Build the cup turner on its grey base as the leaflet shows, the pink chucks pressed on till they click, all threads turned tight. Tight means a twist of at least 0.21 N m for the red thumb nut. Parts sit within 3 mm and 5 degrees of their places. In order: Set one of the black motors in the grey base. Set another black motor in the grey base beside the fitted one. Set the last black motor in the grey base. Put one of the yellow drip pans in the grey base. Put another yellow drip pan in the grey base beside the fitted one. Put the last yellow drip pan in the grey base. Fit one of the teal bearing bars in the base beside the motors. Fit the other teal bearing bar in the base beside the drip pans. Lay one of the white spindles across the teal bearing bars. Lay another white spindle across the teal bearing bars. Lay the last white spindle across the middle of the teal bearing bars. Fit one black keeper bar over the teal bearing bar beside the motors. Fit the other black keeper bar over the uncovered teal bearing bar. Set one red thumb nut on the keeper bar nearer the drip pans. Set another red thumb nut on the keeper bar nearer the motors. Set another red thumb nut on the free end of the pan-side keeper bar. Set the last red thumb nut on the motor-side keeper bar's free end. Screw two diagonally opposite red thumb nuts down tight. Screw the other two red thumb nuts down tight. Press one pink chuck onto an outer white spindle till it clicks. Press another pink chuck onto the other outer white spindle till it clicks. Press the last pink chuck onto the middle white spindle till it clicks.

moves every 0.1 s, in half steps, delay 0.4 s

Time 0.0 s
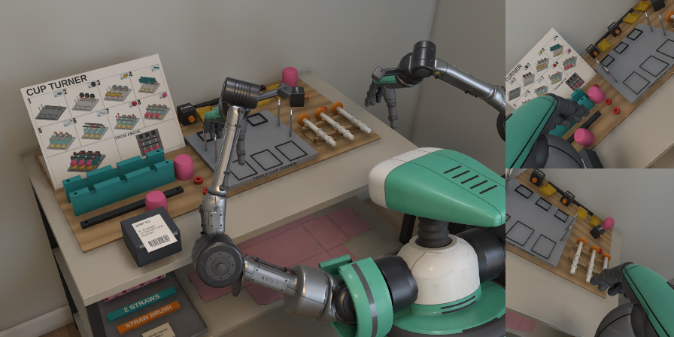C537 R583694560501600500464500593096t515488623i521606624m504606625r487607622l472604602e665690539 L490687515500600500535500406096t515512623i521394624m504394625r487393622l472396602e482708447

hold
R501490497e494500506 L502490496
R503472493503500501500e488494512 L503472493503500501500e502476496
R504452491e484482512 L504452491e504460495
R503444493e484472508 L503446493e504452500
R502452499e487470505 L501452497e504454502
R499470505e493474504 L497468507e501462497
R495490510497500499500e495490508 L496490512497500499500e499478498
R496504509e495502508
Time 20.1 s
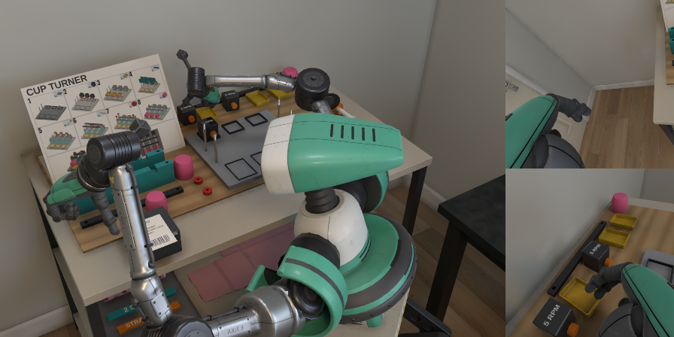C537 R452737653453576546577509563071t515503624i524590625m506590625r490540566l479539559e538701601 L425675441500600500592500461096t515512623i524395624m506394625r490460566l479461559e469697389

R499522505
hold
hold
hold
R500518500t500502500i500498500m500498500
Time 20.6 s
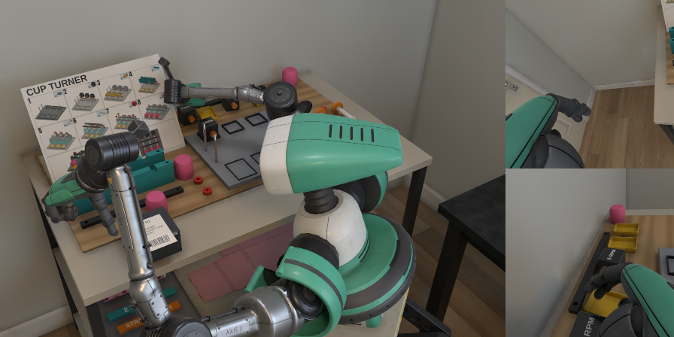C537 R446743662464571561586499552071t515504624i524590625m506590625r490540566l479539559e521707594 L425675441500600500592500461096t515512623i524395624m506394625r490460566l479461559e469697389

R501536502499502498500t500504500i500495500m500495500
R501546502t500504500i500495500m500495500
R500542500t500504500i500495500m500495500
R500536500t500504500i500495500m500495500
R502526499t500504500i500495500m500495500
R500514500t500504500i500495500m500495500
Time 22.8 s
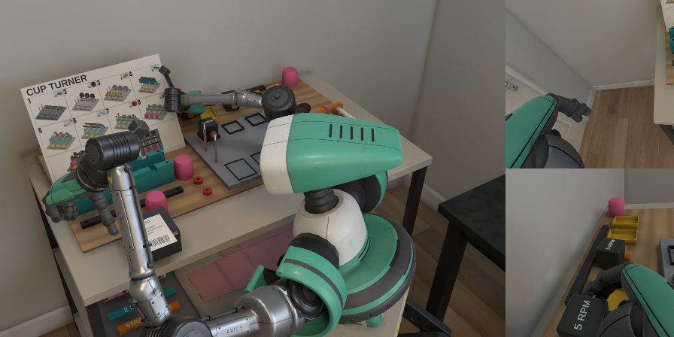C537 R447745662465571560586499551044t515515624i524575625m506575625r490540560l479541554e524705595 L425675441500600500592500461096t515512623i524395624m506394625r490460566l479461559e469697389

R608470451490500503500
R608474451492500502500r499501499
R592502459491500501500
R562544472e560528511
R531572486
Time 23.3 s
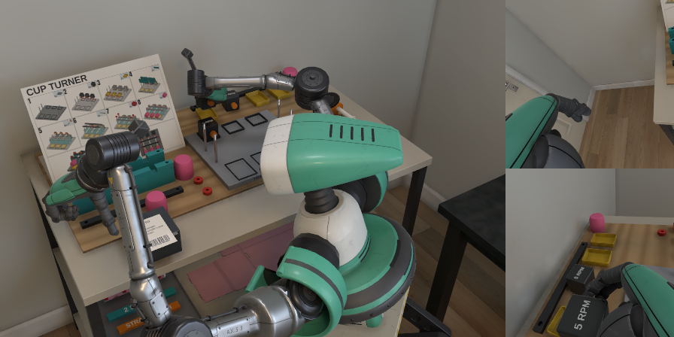C537 R472731650463575555586505551044t515515624i524575625m506575625r490541557l478541551e552700604 L425675441500600500592500460096t515512623i524395624m506394625r490460566l479461559e469697389

R511576496
R502554499
R500526500
hold
hold
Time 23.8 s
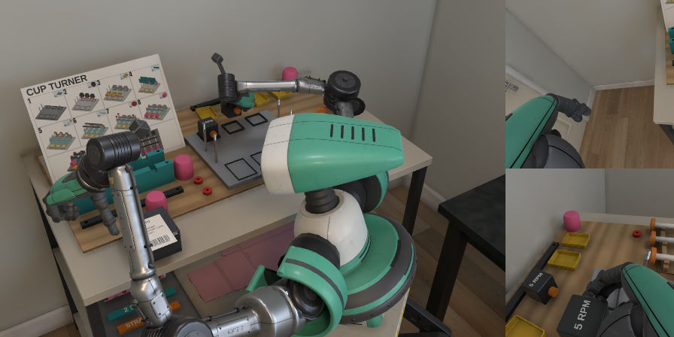C537 R486739644462576552585508551044t515515624i524575625m506575625r490542556l478541551e566707607 L425675441500600500592500461096t515512623i524395624m506394625r490460566l479461559e469697389

hold
R502502499497500499500
R502506499
R502510499499502498500
R501510502
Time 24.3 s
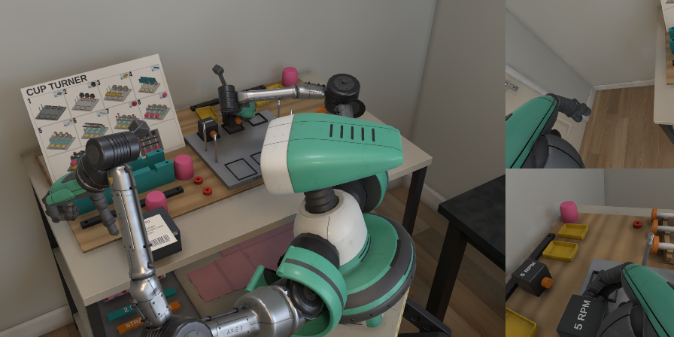C537 R486745644462577552586507551044t515515624i524575625m506575625r490542556l478541551e566708607 L425675441500600500592500461096t515512623i524395624m506394625r490460566l479461559e469697389

R501506506
R503502510
R502504503509500499500
R500508493517500497500
R498512489519500496500
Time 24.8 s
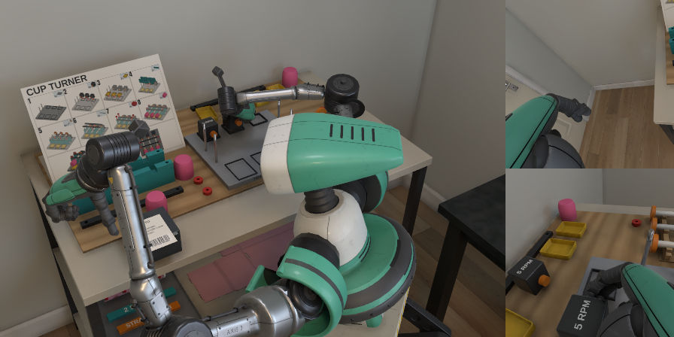C537 R486747645464578552586507550044t515515624i524575625m506575625r490542556l478541551e565708607 L425675441500600500592500461096t515512623i524395624m506394625r490460566l479461559e469697389

R498512489514500496500
hold
hold
R502498499500500500500
hold
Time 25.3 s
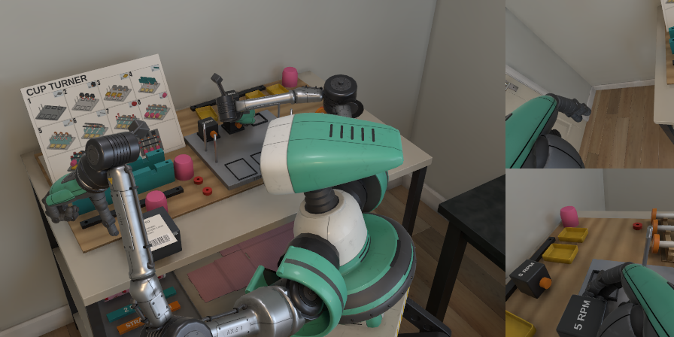C537 R486749644465572560586500551044t515515624i524575625m506575625r490542556l478541551e564709608 L425675441500600500592500461096t515512623i524395624m506394625r490460566l479461559e469697389

R500500500t501523496r500501499
Rt500512499i500495500m500495499r500501500
Rt501500500i500500501m500499500r500499500
Rt500499500i500501500m500501500r500499500
Rt500499500i500502500m500502500
Rt500499500m500502500
Rt500498500i500503500m500503500
Rt500493500i500509500m500509500r500499502l500500502
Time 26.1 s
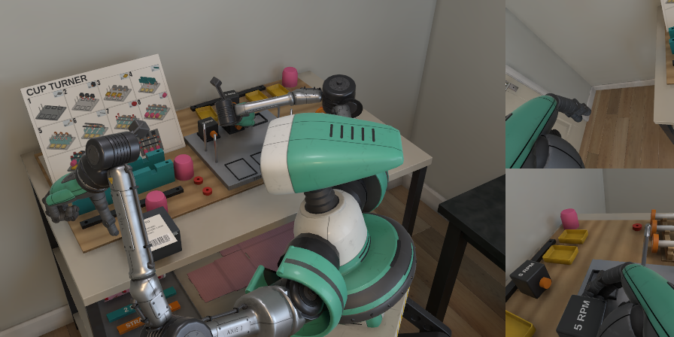C537 R486749644465572560586499551047t515513624i524575626m507575626r490542556l478541551e563709608 L425675441500600500592500461096t515512623i524395624m506394625r490460566l479461559e469697389

Rt500491500i500512500m500512500r500499506l500499503
Ri500510500m500510500r500500505l501498506
Rt500497500r500500503
Rr500500502l500500503
Rr500500502l500500502
Rr500500502l500500502
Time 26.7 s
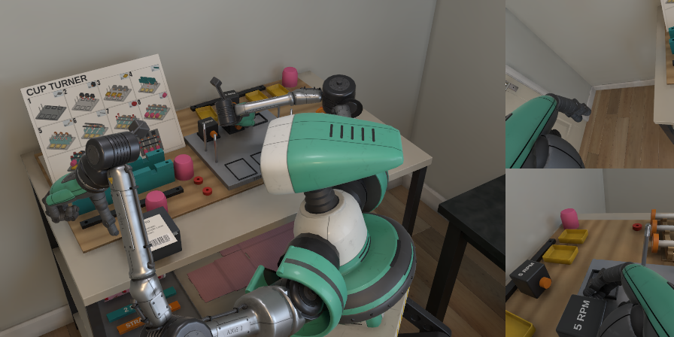C537 R486750644465572560586499551067t515505624i524587626m507587626r490541560l478541554e563709608 L425675441500600500592500461096t515512623i524395624m506394625r490460566l479461559e469697389

Rr500500502
R500482500r500500502
R500456500
R501428502499502505500
R501412506498504515500
R503422517493512535500r500499501
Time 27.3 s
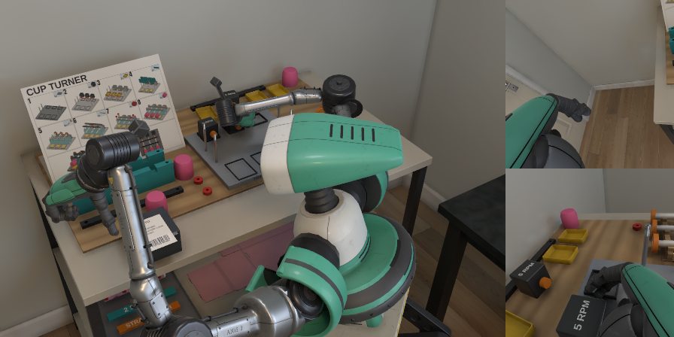C537 R486747644465572560586499551072t515503624i524590626m507590626r490541565l478540559e564709608 L425675441500600500592500461096t515512623i524395624m506394625r490460566l479461559e469697389

R505450527487520559500
R504480535484528578500
R502494538480534584500
R499498538478538581500
R498498536474544576500
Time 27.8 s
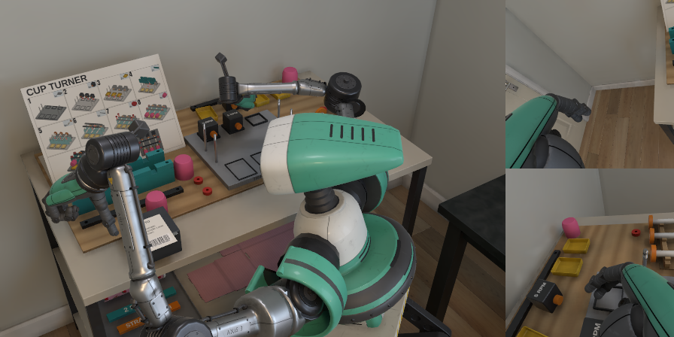C537 R486731648451563560587528541072t515503624i524590626m507590626r490540566l479540559e568708607 L425675440500600500592500461096t515512623i524395624m506394625r490460566l479461559e469697389

R498498536470550571500
R496496535466556567500
R494496536463558562500
R491492536461560559500
R492492537457562553500
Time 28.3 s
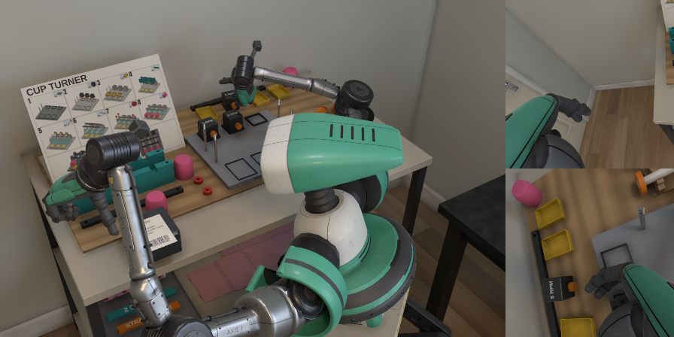C537 R485729657440540570560580505072t515503624i524590626m507590626r490540566l479540559e575714608 L425675441500600500592500461096t515512623i524395624m506394625r490460566l479461559e469697389

R492492537454564551500
R492490537452562548500
R492490537452562548500e468478498
R493490539451562546500
R496488540449562547500
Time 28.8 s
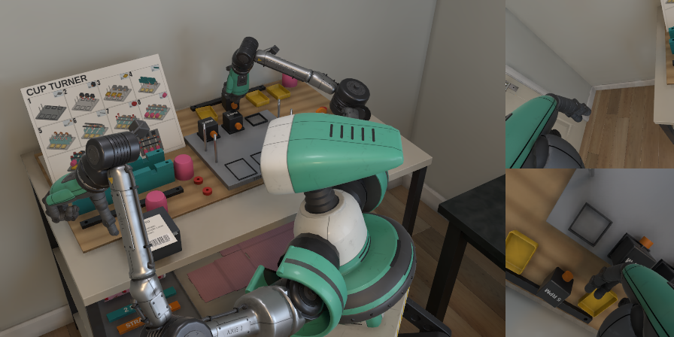C537 R484728667463543582504589455072t515503624i524590626m507590626r490540566l479540559e570711608 L425675441500600500592500461096t515512623i524395624m506394625r490460566l479461559e469697389

R496490540447560548500
R497490542447560548500
R497494542449558547500
R497498542449556547500
R498520536456548540500
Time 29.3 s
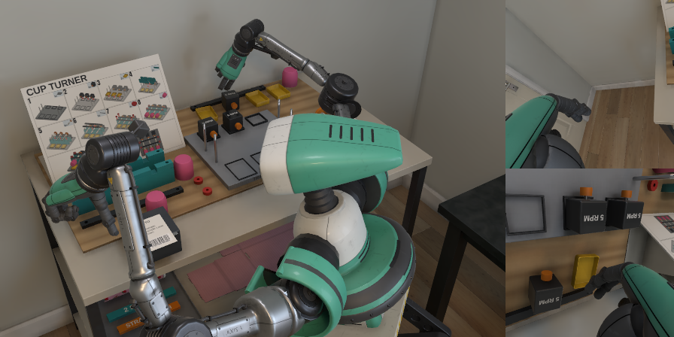C537 R483727676483567572442552438072t515503624i524590626m507590626r490540566l479540559e561707607 L425675441500600500592500461096t515512623i524395624m506394625r490460566l479461559e469697389

R500554523472532526500
R503578512485518514500
R500576504
R500554500
R499526498
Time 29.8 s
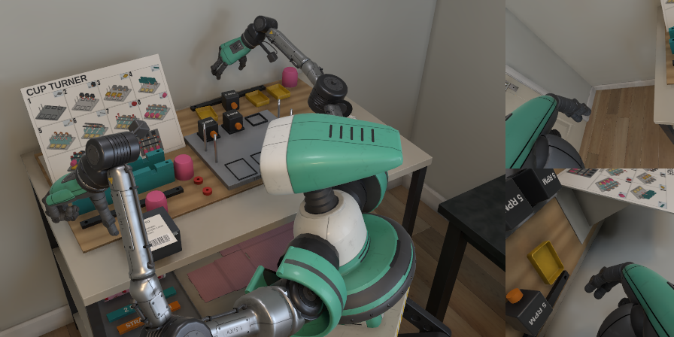C537 R482734684483586548408503462072t515503624i524590626m507590626r490540566l479540559e556710607 L425675441500600500592500461096t515512623i524395624m506394625r490460566l479461559e469697389

hold
hold
hold
R501516502t500502500i500499500m500497500
R502532503t500505500i500497500m500495500
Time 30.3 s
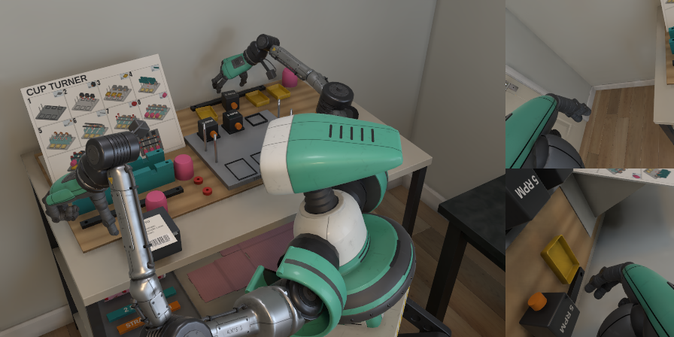C537 R482743684482587547407501463072t515503624i524590626m507590626r490540566l479540559e561715609 L425675441500600500592500461096t515512623i524395624m506394625r490460566l479461559e469697389

R502542503m500495500
R501540502t500504500i500497500m500495500
R500532500t500504500i500496500m500495500
R502524499502500499500t500504500m500495500
R501512497t500504500i500496500m500495500
Rt500504500i500496500m500495500
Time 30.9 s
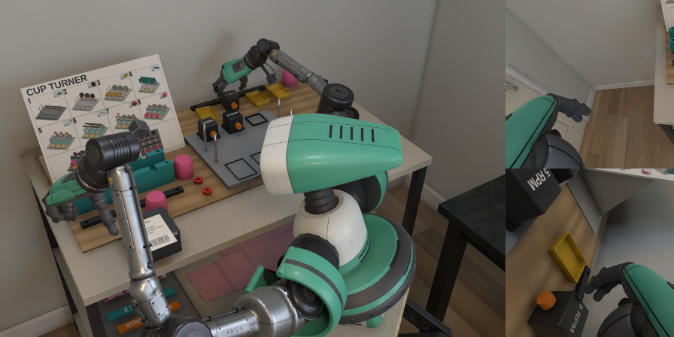C537 R482749685482587547407501463064t515508624i524587626m507585626r490540566l479540559e562718609 L425675441500600500592500461096t515512623i524395624m506394625r490460566l479461559e469697389

R500500500t500504500i500496500m500494500
R501500502t500504500i500495500m500494500
Rt500499500i500495500m500499500
Ri500495500
Ri500494500
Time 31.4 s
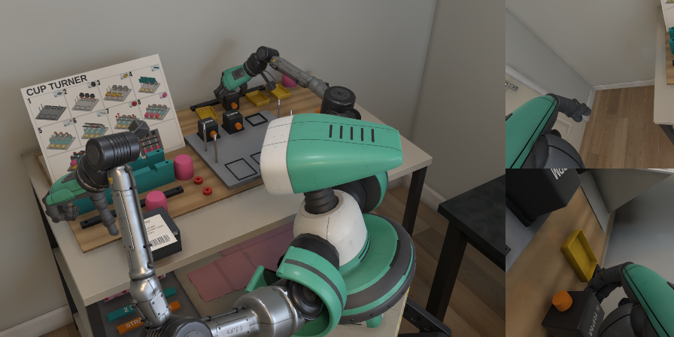C537 R482754685482586547407501463051t515513624i524581626m507578626r490540566l479540559e563719609 L425675441500600500592500461096t515512623i524395624m506394625r490460566l479461559e469697389

Rt500501500i500499500m500498500
Rt501510499i499496499m500495498r500501498l500500499
R502484499t501519497i499493498m500491497r500500497l500500497
R504458495t502524496i499490498m499489497r500500497l501500497
R516438476497496502500i499490498r500500497
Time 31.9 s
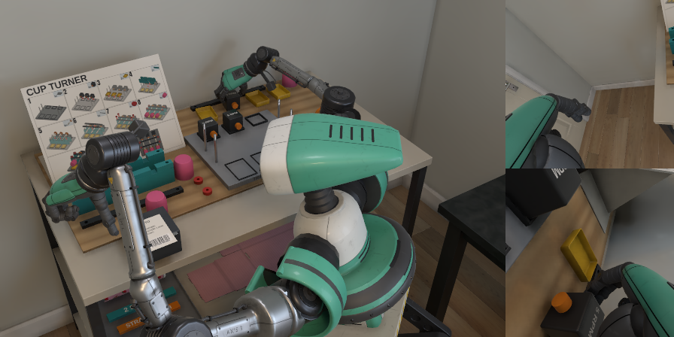C537 R482754685482586547407501463048t515512625i524575626m507576626r490540566l479540559e563719609 L425675441500600500592500461096t515512623i524395624m506394625r490460566l479461559e469697389

R539440449492490502500t501523496i499488498m499488497r500500497l501501498
R561454426490486503500r500500497l500500498
R571470413490486503500r500500497l500500498
R573480407489484504500m500489497r500500497l500500498
R573484407488484503500
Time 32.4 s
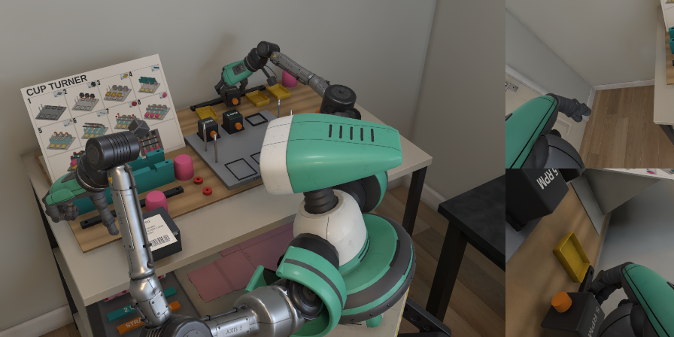C537 R484746682481587546408500461045t515515624i524575625m506574625r490540562l479540556e568717609 L425675441500600500592500461096t515512623i524395624m506394625r490460566l479461559e469697389

R559498423489486502500i499489498r500501498l500501498
R537520450
R518530475496496500500
R507520491r500501499l500501499
hold
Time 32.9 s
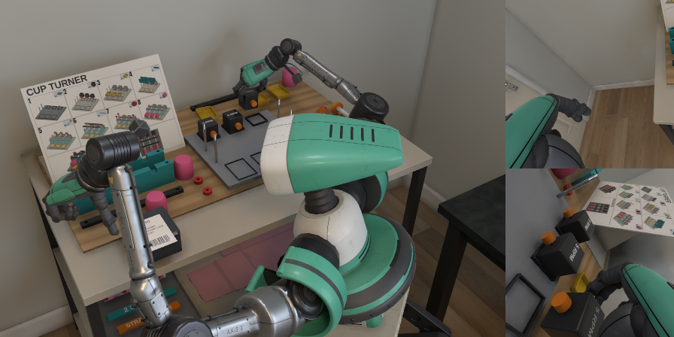C537 R502740659473590535414493450044t515514624i524574625m506574625r490540558l479540553e592725603 L425675441500600500592500461096t515512623i524395624m506394625r490460566l479461559e469697389

hold
Rt500523496r499501499
hold
R497502499497498499500
R497506499496498498500
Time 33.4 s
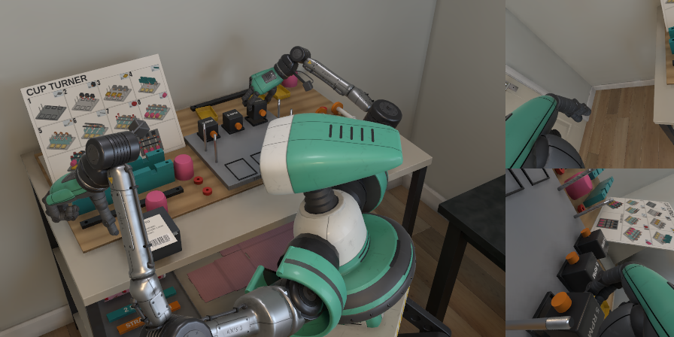C537 R504744655472590533415492448044t515514624i524574625m506574625r490542557l478542551e595726602 L425675441500600500592500461096t515512623i524395624m506394625r490460566l479461559e469697389

R498510501
R501510502
R501506506
R503502510502500499500
R501504502511500498500
R499508494519500496500e512514493 Le500498500
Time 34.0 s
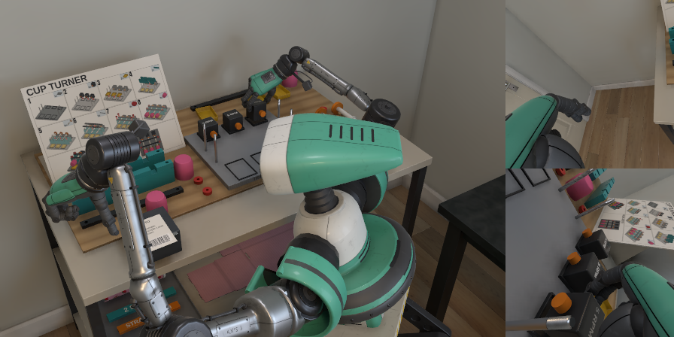C537 R504746656473591531415492448044t514514624i524574625m506574625r490542556l478542551e594726602 L425675441500600500592500461096t515512623i524395624m506394625r490460566l479461559e469697389

R498512489519500496500
R498510489512500497500
R500508493506500499500
hold
hold
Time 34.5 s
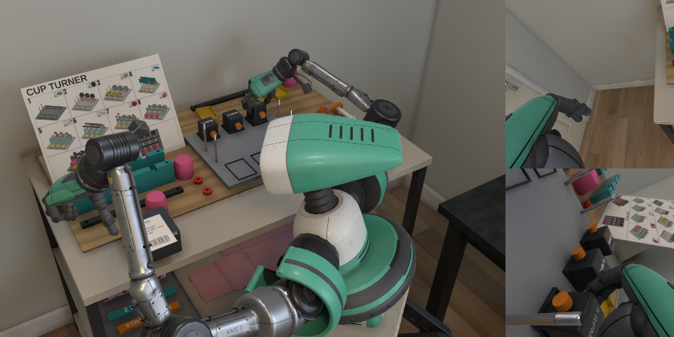C537 R504748656475588539415499447044t515515624i524574625m506574625r490542556l478542551e596728601 L425675441500600500592500461096t515512623i524395624m506394625r490460566l479461559e469697389

hold
hold
R500500500
hold
R501502502
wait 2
Rt501512499i500494499m500494499
Rt501500500i500500501m500499500
